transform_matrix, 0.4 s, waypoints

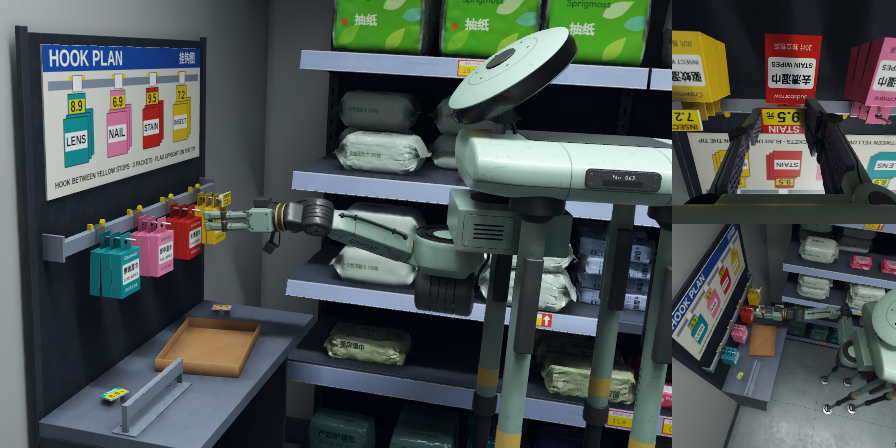R 742 -286 319, 98 -17 -11, 17 99 -2, 48. Base. Camera 372 1404 720, 5 -97 -23, -100 -6 5
matrix: -0.109 0.169 0.980 0.742 -0.002 0.985 -0.170 -0.286 -0.994 -0.021 -0.107 0.319; gripper: 0.048
base: 0.000 0.000 0.000

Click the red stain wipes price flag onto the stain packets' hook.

matrix: -0.015 0.192 0.981 0.748 0.006 0.981 -0.192 -0.277 -1.000 0.003 -0.016 0.335; gripper: 0.039
